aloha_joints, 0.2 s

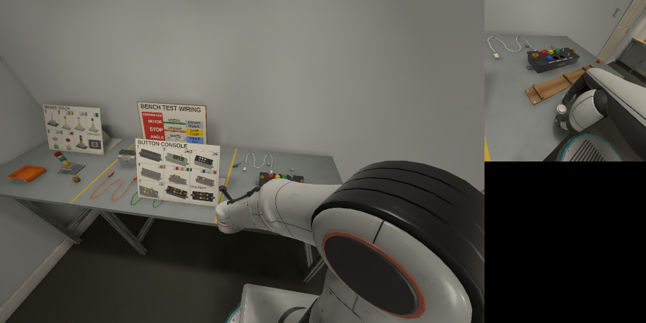R joints -46 6 140 -78 56 144, 454 176 886, 27 14 -95, 54 -84 3, 19, tips 21 37 176, 22 93 178, 9 62 106, -14 57 94, -30 56 84. Torso joints 504. Base. Head 8 41. Camera 24 169 1578, 75 11 -66, 14 -99 0
[-0.797, 0.097, 2.449, -1.361, 0.982, 2.510, 0.14, 0.021, 0.037, 0.176, 0.022, 0.093, 0.178, 0.009, 0.062, 0.106, -0.014, 0.057, 0.094, -0.030, 0.056, 0.084, 0.504, 0.000, 0.000, 0.000, 0.141, 0.715]

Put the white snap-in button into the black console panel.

[-0.797, 0.111, 2.448, -1.373, 0.974, 2.532, 0.10, 0.021, 0.041, 0.176, 0.022, 0.088, 0.178, 0.009, 0.062, 0.105, -0.014, 0.057, 0.093, -0.030, 0.056, 0.083, 0.504, 0.000, 0.000, 0.000, 0.139, 0.715]
